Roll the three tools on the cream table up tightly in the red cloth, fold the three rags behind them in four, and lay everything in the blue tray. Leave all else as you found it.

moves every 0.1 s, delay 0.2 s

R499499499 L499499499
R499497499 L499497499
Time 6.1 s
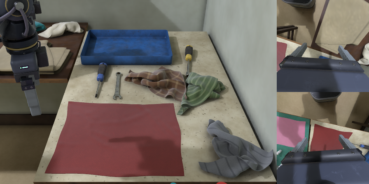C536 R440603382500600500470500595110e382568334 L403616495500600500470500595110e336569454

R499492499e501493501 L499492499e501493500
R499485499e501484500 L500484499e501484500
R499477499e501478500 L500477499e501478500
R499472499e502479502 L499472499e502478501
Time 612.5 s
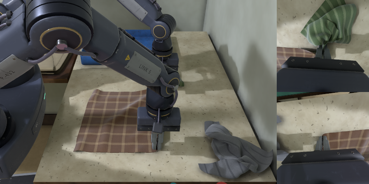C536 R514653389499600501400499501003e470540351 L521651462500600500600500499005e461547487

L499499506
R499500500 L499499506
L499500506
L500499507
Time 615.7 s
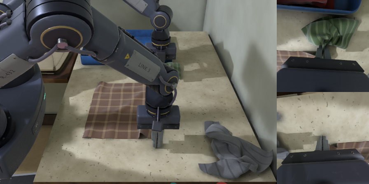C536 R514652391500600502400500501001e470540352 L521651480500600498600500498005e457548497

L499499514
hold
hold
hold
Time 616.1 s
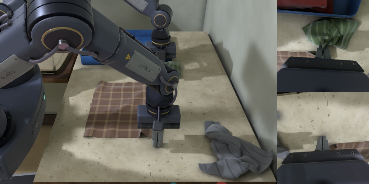C536 R514652392500600503400500501001e470540352 L521651482500600498600500498005e457548498

R498500489497504500500
R497500490497509500500
R496500490496513501500
R496501490496514501500
R496501490496514501500
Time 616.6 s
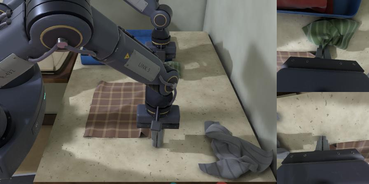C536 R513652392501600503400500508001e470539353 L521651482500600498600500498005e457548498

R496501491497514500500
R496500491497514500500
R496500490496514501500
R496500490496515501500
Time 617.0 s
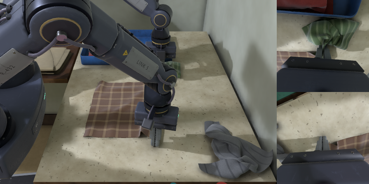C536 R513652392501600502404500527001e469538355 L521651482500600498600500498005e457548498

R496500491496515501500
R496500491496515501500
R496500490497515501500
R496500491497514500500
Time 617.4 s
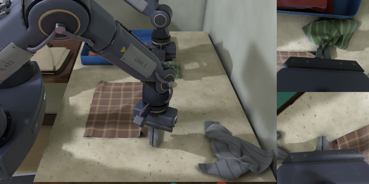C536 R512652392500600501410500545001e468537357 L521651482500600498600500498005e457548498

R496500491496514500500
R496500491496515501500
R495501490497516501500
R495501490497516501500
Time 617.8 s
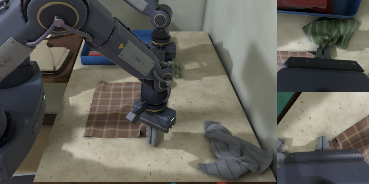C536 R511651392501600500420500560001e468535360 L521651482500600498600500498005e457548498

R495500490497515500500
R495500490497515500500
R495500490497516500500
R495501490497516501500
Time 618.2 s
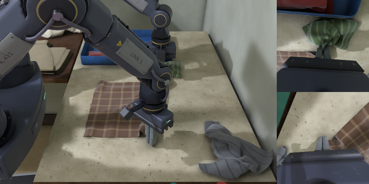C536 R509651393501600500435500576001e467534361 L521651482500600498600500498005e457548498

R494501490497516501500
R494501490497516501500
R495500490497515501500
R495500490497516501500
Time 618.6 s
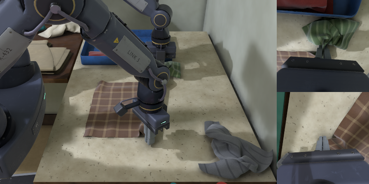C536 R508651393501600500450500587001e466533364 L521651481500600497600500498005e457548498

R495501490497516501500
R495501488497512501500
R495501485497507501500
R496500483
